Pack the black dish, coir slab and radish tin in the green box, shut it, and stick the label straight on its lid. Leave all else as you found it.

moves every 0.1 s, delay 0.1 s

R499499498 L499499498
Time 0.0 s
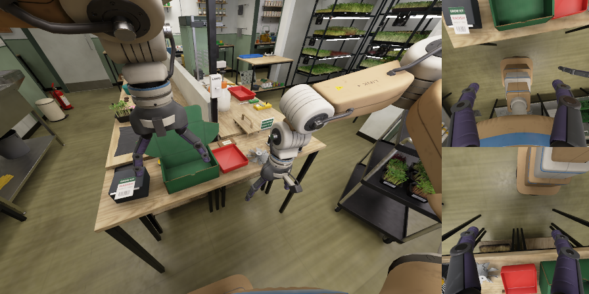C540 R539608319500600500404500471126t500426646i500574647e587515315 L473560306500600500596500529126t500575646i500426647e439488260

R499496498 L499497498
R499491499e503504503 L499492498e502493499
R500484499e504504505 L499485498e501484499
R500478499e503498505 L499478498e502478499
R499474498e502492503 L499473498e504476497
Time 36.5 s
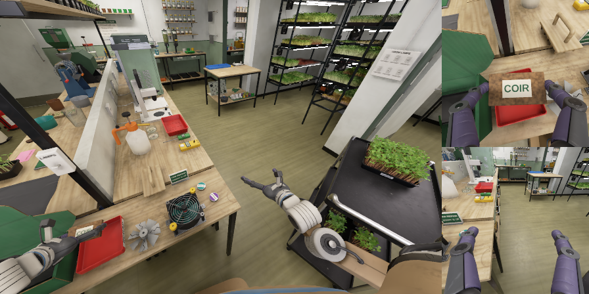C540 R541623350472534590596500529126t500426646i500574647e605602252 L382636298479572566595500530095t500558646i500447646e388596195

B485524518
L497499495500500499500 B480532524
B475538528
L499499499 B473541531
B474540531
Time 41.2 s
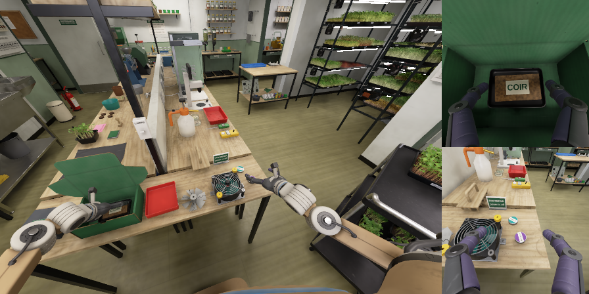C540 R544630358475551582596500529097t500442646i500556647e608599263 L377655330482580557595500530106t500564646i500442647e394598231

R506515518488500496500t500507500i500489500 L514460476513500504500t500499500
R505516518488500497500t500508500i500496500 L519467476515500504500
R503518517488499497500t500508500i500496500 L523474475516501505500
R501520516488499497500t500508500 L526477475517501505500
R499522514489500497500t500499500i500493499 L527479475518501505500
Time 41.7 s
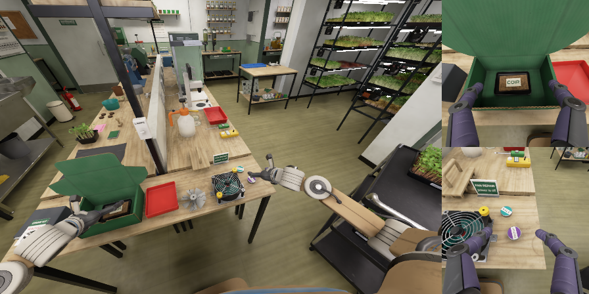C540 R547640369479569570596500529075t500452646i500544647e603597277 L385636319477564574595500530117t500567646i500434647e392601208

R497523512490500497500t500511499i500476496 L525480475518500505500
R495524510491499497500t500502500i500501500e479498522 L522481476516500505500
R495524508494500498500t500501500i500504501e482497518 L517484481513500505500
R495523507496500498500t500498500i500512501 L511489487509499504500
R496519505498500499500 L505494493505499502500
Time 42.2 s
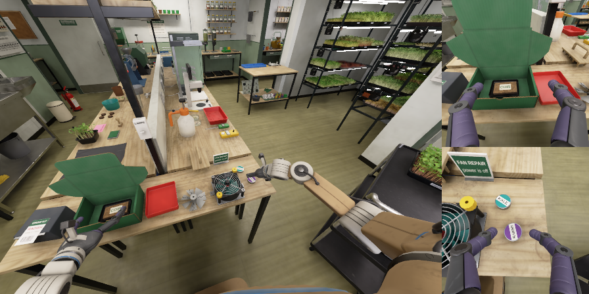C540 R545654376483580557596500529060t500459646i500536646e592597288 L397626307474539588596500528117t500567646i500434647e400603190

R497516504i500503500
R498508502500500500500
R499502499
hold
hold
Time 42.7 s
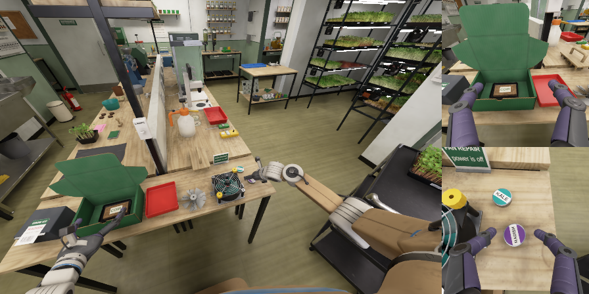C540 R544661378483582555596500529066t500458646i500542647e588597290 L398624306473535590596500529117t500567646i500434647e403603187

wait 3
L500499499
hold
hold
R500505499
R500512498
R500514498
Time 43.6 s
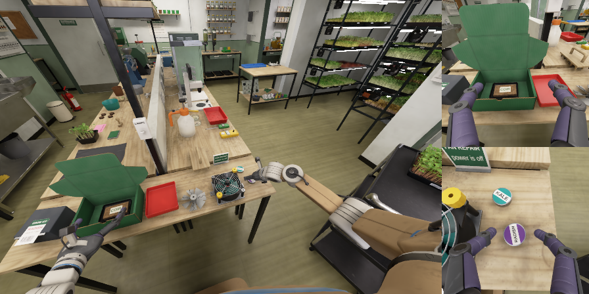C540 R544662378483582555596500529066t500458646i500542647e588598290 L398625306473535590596500529117t500567646i500434647e403603188

R501511499
R501507499
hold
hold
hold
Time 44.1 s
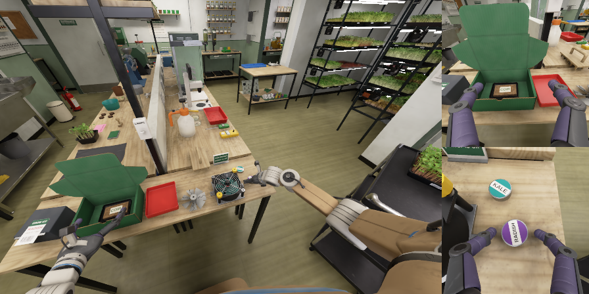C540 R544668377483582555596500529066t500458646i500542647e586598290 L398625306473535590596500529117t500567646i500434647e403603187

R500498499t500505500i500495500
hold
Rt500505500i500495500
Rt500505500i500495500
Rt500505500i500495500
Rt500505500i500495500
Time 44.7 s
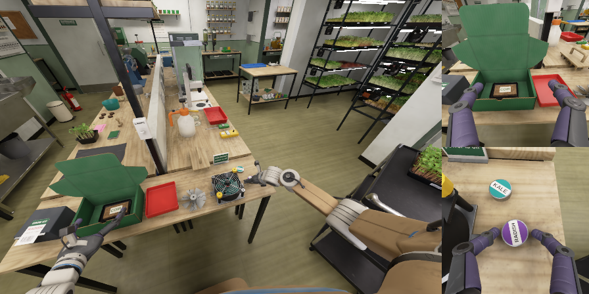C540 R544668377483582555596500529054t500465646i500536647e586598290 L398625306473535590596500529117t500567646i500434647e403603188

Rt500505500i500495500
Rt500505500i500495500
Rt500505500i500495500
Rt500502499i500497499
Rt500505499i500492498
Rt500508498i500486497
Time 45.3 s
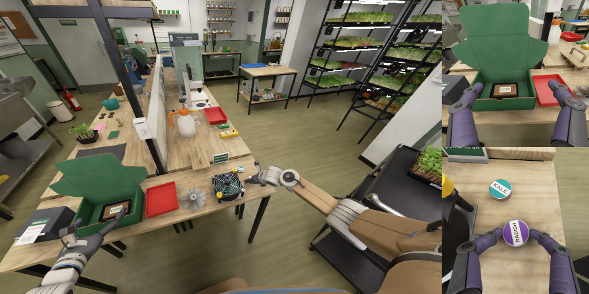C540 R544668377483582555596500529044t500470646i500531647e586598290 L398625306473535590596500529117t500567646i500434647e403603188

Rt500509498i500486497
Rt500510498i500486497
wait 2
R500487499
R499474498
R496463494502500501500e512498498
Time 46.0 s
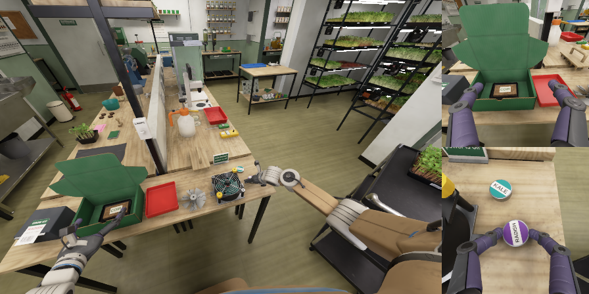C540 R543666377483582555596500529042t500471646i500530646e586598290 L398625306473535590596500529117t500567646i500434647e403603187

R493454491505500501500e514499495 Le496499502
R488450487506499502500
R483450483507497502500e502507487
R474460477506493502500e495510487
R464470472504488502500e492509491
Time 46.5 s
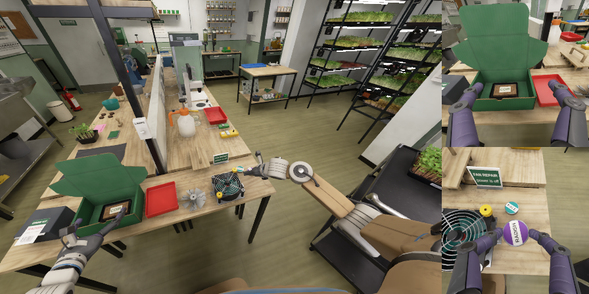C540 R538643372480576562595500531042t500471646i500530646e592599285 L398624306473535590596500529117t500567646i500434647e402603188

R458483470503484502500e490506496
R455494469501482501500e489505498
R453498467500481501500e487505500
R453499467500481500500e485504501
R454500467500481500500e483504502
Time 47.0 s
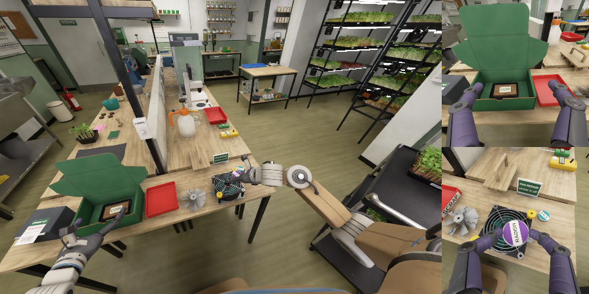C540 R516635357462573557583500556042t500471646i500530646e587602283 L398624306473535590596500529117t500567646i500434647e402603188

R454500468500481501500e482503503
R454500468500481501500e480503505
R454499468500481501500e478501506
R455499468500481501500
R459499471500483500500
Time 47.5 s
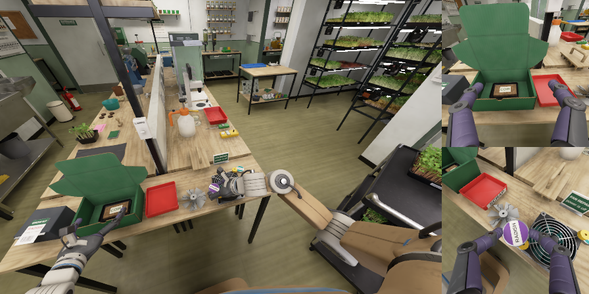C540 R490635339444572540559500581042t500471646i500530646e577604284 L398624306473535590596500529117t500567646i500434647e402603188

R467500476500486500500
R477499483500490500500
R488499491500494501500
R497498497 L501498499
hold
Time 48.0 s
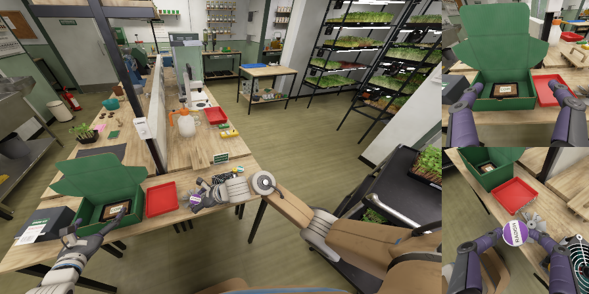C540 R475636328436572527539500592042t500471646i500530646e568604286 L398625306473535590596500529117t500567646i500434647e403603188

hold
hold
hold
R502499500
hold
hold
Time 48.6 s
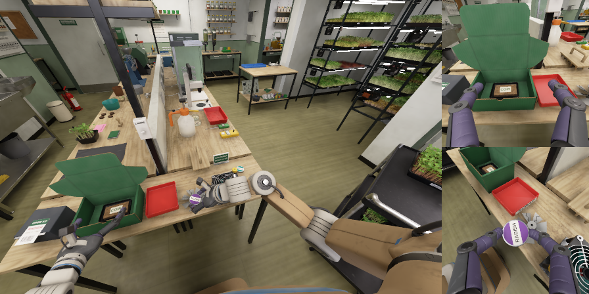C540 R475636328436572527539500592042t500471646i500530646e568604286 L398624306473535590596500529117t500567646i500434647e402603188

hold
B501502500
B502509500
B505519500
B508529500
B511538500
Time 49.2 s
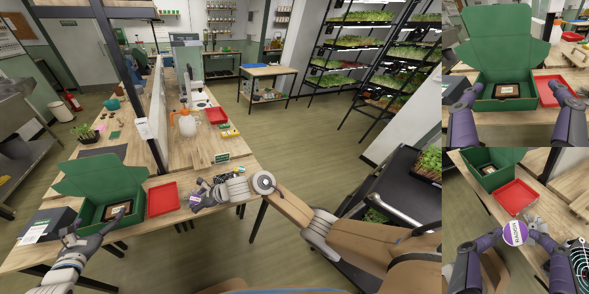C540 R474636328436572527539500592042t500471646i500530646e566604286 L398624306472534590596501529117t500567646i500434647e401603188

B513546500
R500499499 B515553500
B516558500
B518563500
B519566500
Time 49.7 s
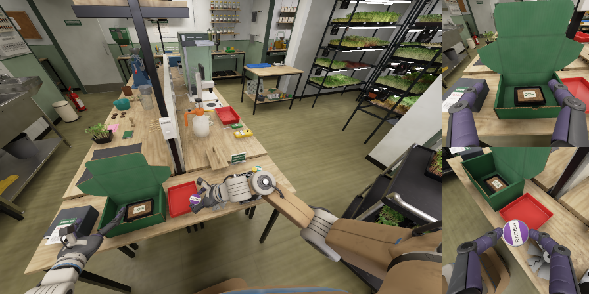C540 R475636329436572527539500592042t500471646i500530646e567604286 L398624306473535590596500529117t500567646i500434647e402603188

B519567501
B518566501
B518563500
B516557500
B515554500
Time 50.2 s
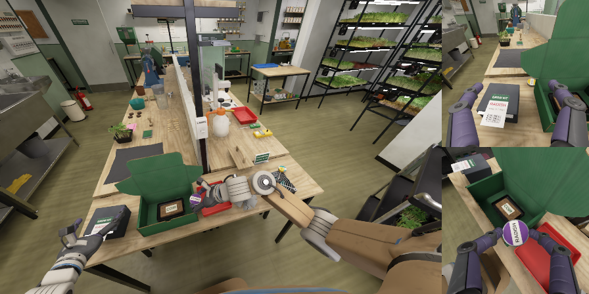C540 R475636329436572527539500592042t500471646i500530646e569604286 L399625306473535590596500529117t500567646i500434647e403603188

B513546500
B511538500
B508529500
B505520500
B502509500
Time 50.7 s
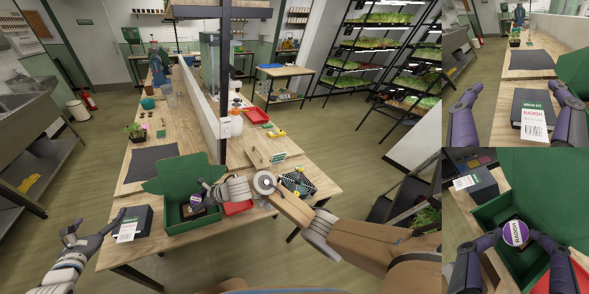C540 R476636329436572527539500592042t500471646i500530646e570604286 L399625306473535590596500529117t500567646i500434647e404603188

hold
hold
hold
hold
hold
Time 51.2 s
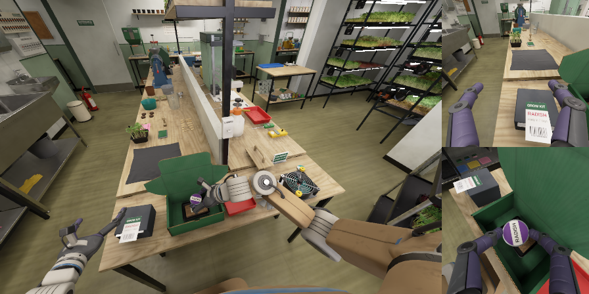C540 R475636329436572527539500592042t500471646i500530646e568604286 L398624306473535590596500529117t500567646i500434647e402603188

hold
hold
hold
R497506505499500498500
R493514510498500495500
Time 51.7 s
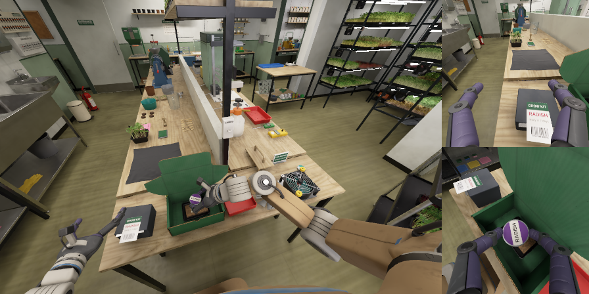C540 R475636328436572527539500592042t500471646i500530646e568604286 L398624306473535590596500529117t500567646i500434647e402603188

R491520511497500494500
R493524509497500493500
R496526507498501494500
R499528504499501495500
R501527502499500497500
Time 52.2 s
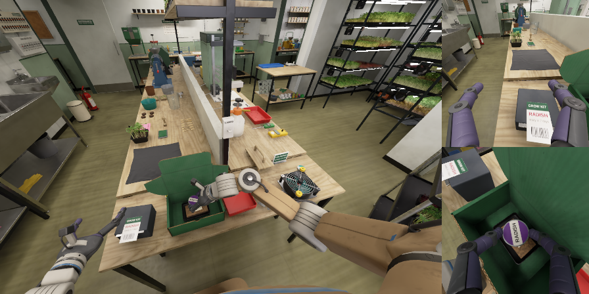C540 R471648334444580523539500592042t500471646i500530646e560601290 L398625306473535590596500529117t500567646i500434647e403603188

R501527501
R500524501500500499500
R501518502
R501509501
hold
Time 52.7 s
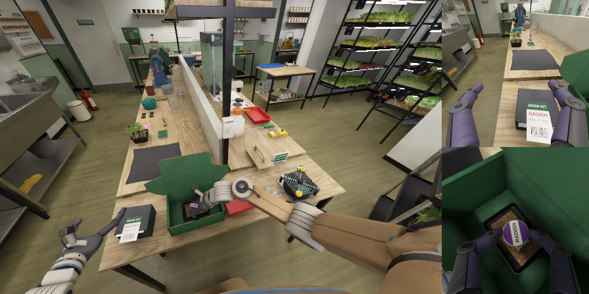C540 R471662335447582522539500592042t500471646i500530646e557601290 L398624306473535590596500529117t500567646i500434647e402603188

hold
hold
R501499499t500507498i500490498 L506495501500504500500t500493500i500505500
R501497499t500502499i500497499 L511491503499509501500t500487500i500511500
R502488497t500499500i500501500 L515487505498513501500i500511500
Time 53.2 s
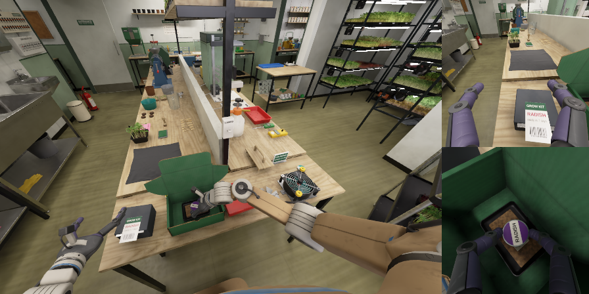C540 R471663335447582523539500592042t500471646i500530646e557601289 L400623307476535591597500525110t500563646i500436647e401602188

R503478493500500501500t500497500i500503500e508500501 L519485507498516501500t500492500i500511500
R505468488502500504500t500495500i500505500 L522484507498518501500t500496500i500511500
R508461484503500507500t500492500i500507500 L523483507498519500500t500497500i500511500
R515461484503497510500t500494500i500504500 L523482507498519500500t500495500i500511500
R520467488503494512500t500497500 L522483507498519501500t500493500i500511500
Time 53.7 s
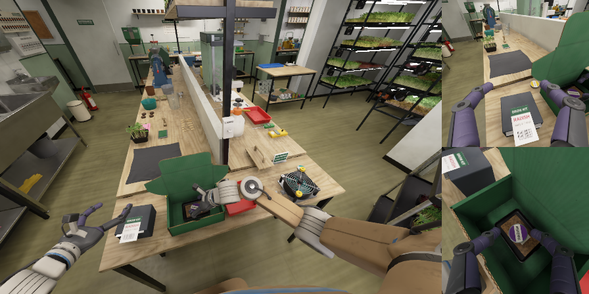C540 R473648330441577525539500592055t500464646i500536647e564603287 L411616311504538593600502495082t500552646i500454647e385593192

R525478496502490513500 L523483508497519501500t500492500i500512500
R529489503502488513500 L523483509497519501500t500492500i500512500
R532493506502487513500 L522483509497519501500t500492500i500511500
R531494506501487512500 L521484508498519500500t500491500i500505500
R532493506501487513500 L521483508498520500500t500489500i500505500
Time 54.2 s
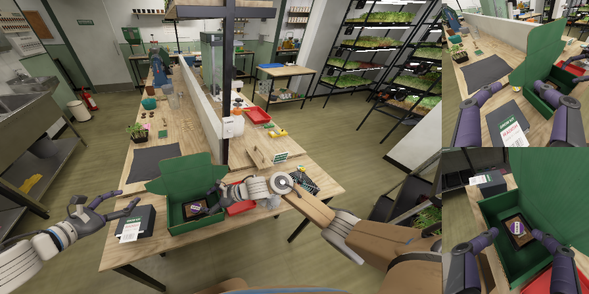C540 R486639329422561515520503598058t500462646i500537646e582603284 L422608315533542585593504462054t500540646i500470647e373583205

R531494506502487513500 L520483510497519501500t500499500i500503499
R530494506502487512500 L517483513497519501500t500497499i500509498
R529495507502487512500 L513483515497519501500t500495500i500501500
R524501505501488511500 L508484518498519501500t500495500
R518507503501490510500 L504485522498519501500t500495500
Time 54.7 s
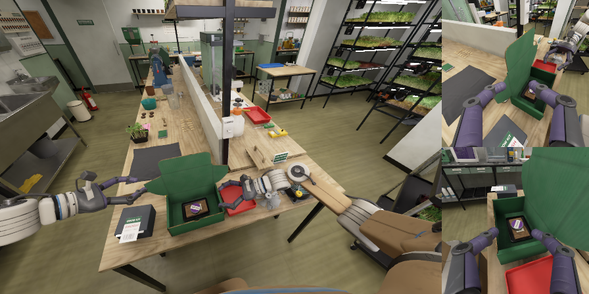C540 R502637333409541496496501600058t500462646i500537646e592597289 L431600322559546566574502432039t500531646i500475646e371578223

R506512500501494507500 L501486524497519501500
R497514498 L500485524497518501500
R496509497500499500500 L501486524498518501500
R499502497 L503488524498516501500
L509495519499510501500
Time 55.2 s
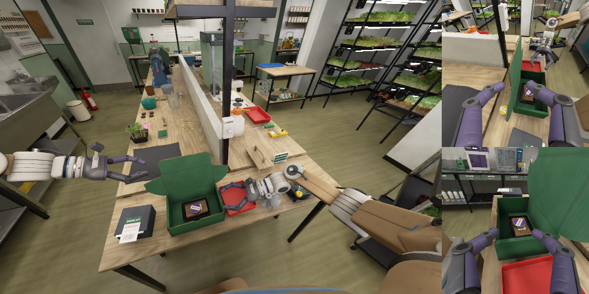C540 R504642333407534489488500599058t500462646i500537646e588593295 L433593334577549540546500411038t500528646i500473647e377565249

L514502512500504501500
L510504505
L503501500
hold
hold
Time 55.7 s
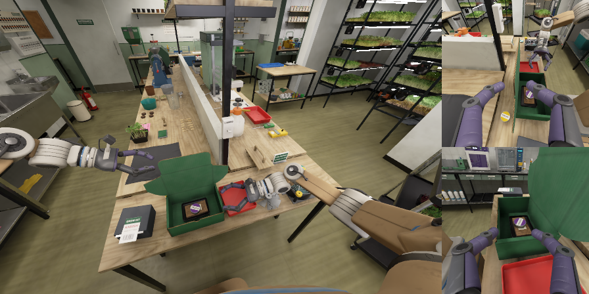C540 R504642332407534489488500599058t500462646i500537646e588594294 L437594339580550535540500408038t500528646i500473647e384558260

hold
hold
R499498498
hold
L501498497
hold
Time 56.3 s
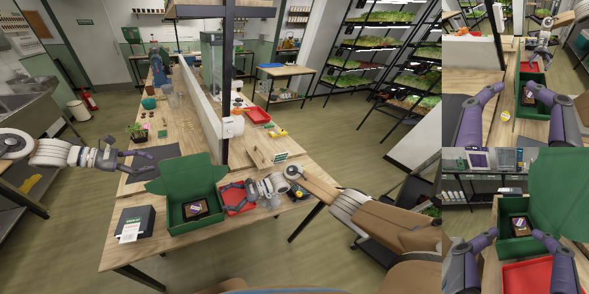C540 R503642332407534489488500599058t500462646i500537646e588594294 L437594339579550535540499409038t500528646i500473647e384559260

hold
hold
R497503497 L506503501502500501500t500495500i500506500
R495508496 L512506503505500502500
R494510496 L513508503507500502500
R495508497 L511507502507500502500t500495500i500506500
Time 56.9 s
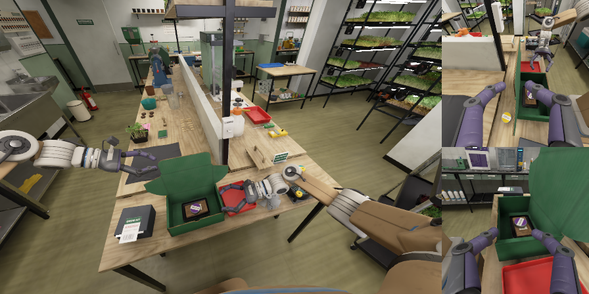C540 R502644332407534489488500599058t500462646i500537646e587594295 L439596340579550536540503409031t500524646i500477647e384561260

R496506497 L508504501506500502500i500506500
R497505498 L506502500506500502500t500495500i500506500
L505501499507500502500t500495500i500506500
L504501499507500502500i500506500
L504501500506500501500t500495500i500506500
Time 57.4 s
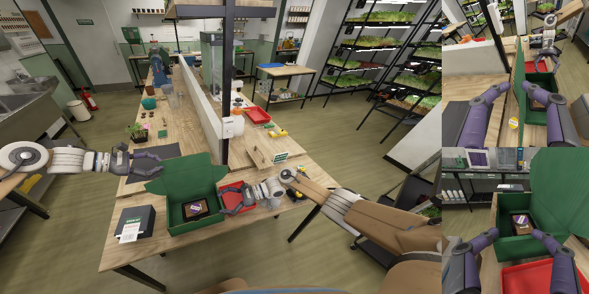C540 R500648331407534489488500599057t500462646i500536646e584594296 L443598342577548542540516410016t500517646i500485647e384566258

R500499498 L504501500507500502500t500495500i500506499
Ri500501500 L503500499509500503500t500495500i500506499
L501500498511500503500t500495500i500506500
L501500497512500503500t500495500
L501499497512500503500t500498499i500504498
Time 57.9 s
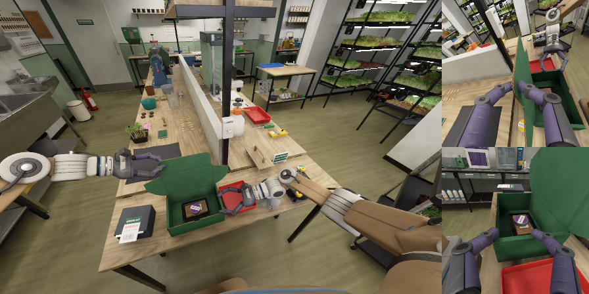C540 R500648331407534489488500599058t500462646i500537646e583594296 L444599343575545549538531413002t500511646i500492647e383570254

L501499497510500503500t500492496i500514492
L501499498507500502500t500486492i500523486
Ri500501501 Lt500484491i500524485
L500498498502500500500t500484492i500524486
L500499497505500501500
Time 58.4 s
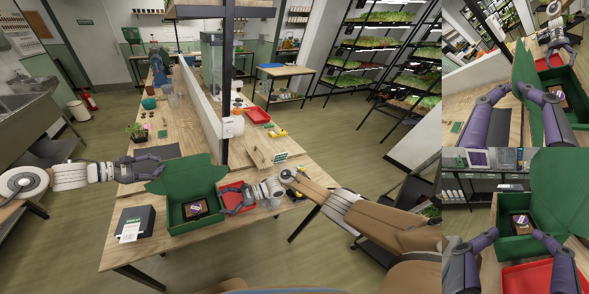C540 R500648331407534489488500599058t500462646i500537646e583594296 L445600342573540555537545419000t500509645i500494646e382574249

L501499496508500502500i500524486
L501499494509500503500
L501499494510500503500e496505489
L501499494511500503500
L501500494511500503500
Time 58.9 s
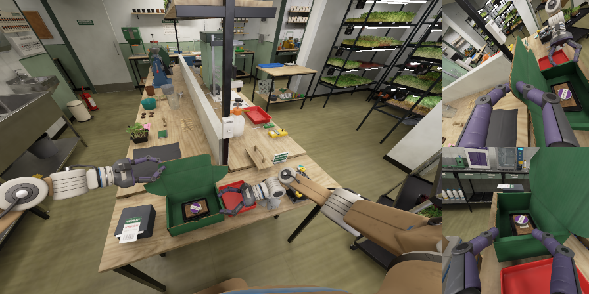C540 R500648331407534489488500599058t500462646i500537647e583594296 L445600341572535560535557425000t500508645i500494646e380577245

Ri500500499 L501500494511499503500
L502500494512500503500
L502500494512500504500
L501501495511500504500
L501501496511500503500
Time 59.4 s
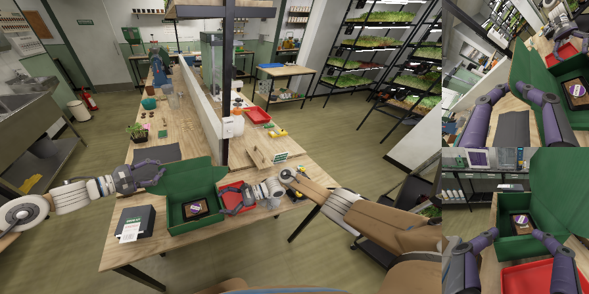C540 R500648331407534489488500599058t500462646i500537646e583594296 L446600339570527567531572438000t500508645i500493647e379581238

L501501496511500503500
Ri500499500 L501501495512500503500
L501502495511500503500t500486493i500526484
L501502496511500504500
L501502496511499504500
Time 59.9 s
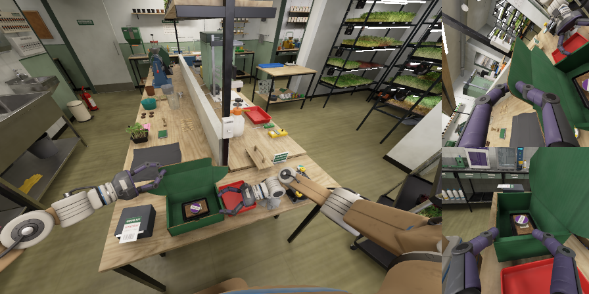C540 R500648331407534489488500599058t500462646i500538646e583594296 L446601337569517571527585454000t500508645i500492647e380585234

L501503496512499504500
Ri500499501 L501504496512500504500
L501504496512500504500
L501504496511500503500
Ri500498500 L501505496511499503500
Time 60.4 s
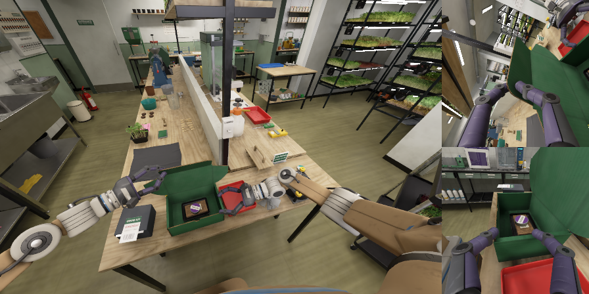C540 R500648332407534489488500599058t500462646i500537647e583594296 L447602335568507573521594472000t500508645i500492647e382589230

L501507496511499504500
L501509496511500504500
L501513496511500504500t500488495i500528484
L500519497511500503500
L500524498511500503500
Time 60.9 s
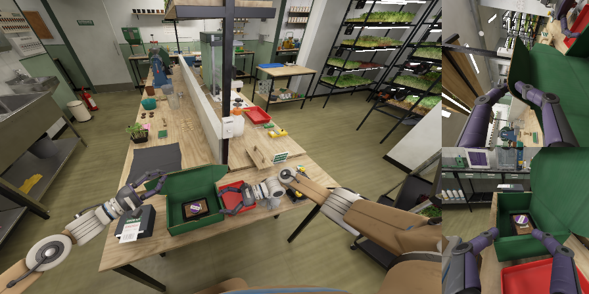C540 R500648332407534489488500599058t500462646i500537647e583594296 L447606334568496574515598491000t500507644i500492647e385593228

L500525501511500504500i500528483
L499523502510500504500
Ri500499499 L499519503510500503500
L498516504510499503500t500487494i500525485
L498514504509499503500
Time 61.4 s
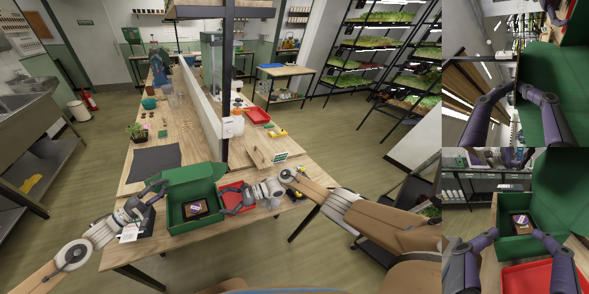C540 R500648332407534489488500599058t500462646i500537647e583594296 L447617334568485571509599512000t500508645i500494646e392597232

L499511503507500502500
L499506501504500501500
L500502500
Ri500499500
hold
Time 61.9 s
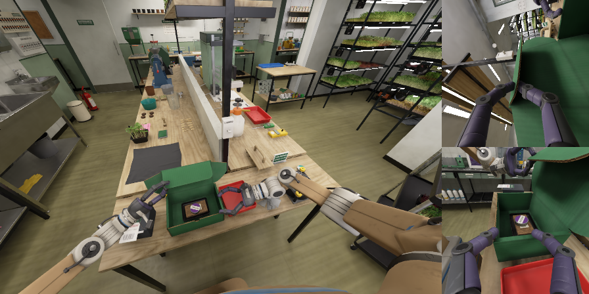C540 R500648331407534489488500599058t500462646i500537646e583594296 L446621336568479570506597524000t500508646i500494646e398599237

Rt500506500i500494500 L500500499t500490495i500520490
Rt500503500i500495500 L500497498495500499500t500497498i500507497
Rt500510498i500485498 L501494496490500498500t500501500i500499500
Rt500516496i500475494 L502491495486501496500t500503500i500497500
Rt500518495i500473492 L502489493484501494500t500505500i500496500
Rt500516496i500477493 L502487492482500494500t500517500i500483499
